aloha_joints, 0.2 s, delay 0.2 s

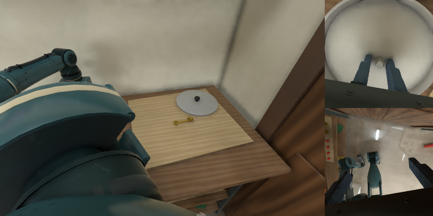R joints 104 61 -76 124 111 -107 66, 338 -239 251, 0 0 -100, 1 -100 0, 110. L joints 97 130 -97 89 85 -89 26, 78 688 75, -1 0 -100, 91 -40 -1, 29. Torso joints 345. Base. Head 55 40. Camera 77 70 482, 43 63 -65, 82 -57 0
[1.702, 2.278, -1.696, 1.562, 1.478, -1.551, 0.446, 0.26, 1.810, 1.072, -1.327, 2.170, 1.934, -1.876, 1.160, 1.00, 0.345, 0.000, 0.000, 0.000, 0.967, 0.704]

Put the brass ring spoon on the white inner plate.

[1.689, 2.269, -1.631, 1.625, 1.488, -1.612, 0.442, 0.26, 1.805, 1.074, -1.330, 2.174, 1.928, -1.871, 1.160, 1.00, 0.347, 0.000, 0.000, 0.000, 0.966, 0.704]
